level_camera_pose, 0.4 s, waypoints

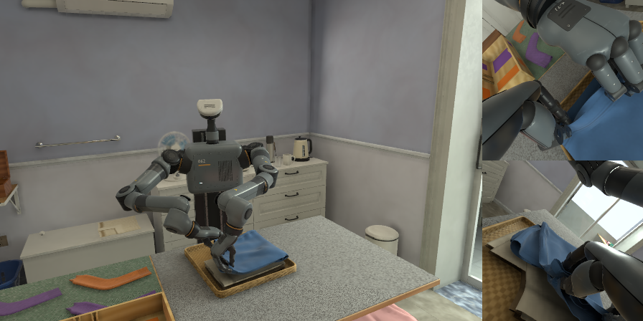R -117 624 1163, 25 96 10, 88 -27 40, 0, tips 15 52 121, 25 66 125, 6 69 124, -14 64 121. L -67 624 1051, 26 96 9, 93 -27 26, 0, tips 16 -34 123, 23 -47 124, 6 -45 123, -13 -47 121. Base. Camera 1541, -1 22 97, 100 3 0
R471656541525596510588473540000t500500500i500500500m500500500r500500500 L483656513526596509593473526000t500500500i500500500m500500500r500500500 B500500500

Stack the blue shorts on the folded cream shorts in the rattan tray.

R467661539523597513586474543000t507525485i498481493m500492498r500500499 L481661511523597509592475530000t505469486i499519490m500508495r499499500
